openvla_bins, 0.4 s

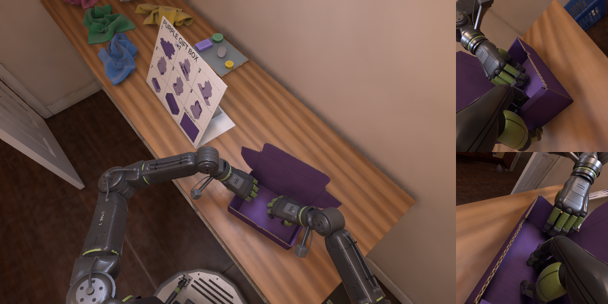R 170 226 881, 0 44 90, -81 -52 26, 26, tips 15 26 125, 21 67 125, 4 68 125, -13 68 121, -27 70 109. L 47 140 912, 14 27 95, -84 -49 26, 28, tips 16 -30 124, 21 -74 125, 4 -73 126, -12 -70 121, -28 -70 109. Base. Camera 1666, 0 -45 -89

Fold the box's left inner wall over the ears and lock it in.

128 128 128 128 128 128 71 128 127 127 128 128 128 128 128 128 128 128 128 128 128 128 127 126 127 119 151 122 20 128 123 127 128 132 127 128 131 128 128 128 128 128 130 128 128 128 128
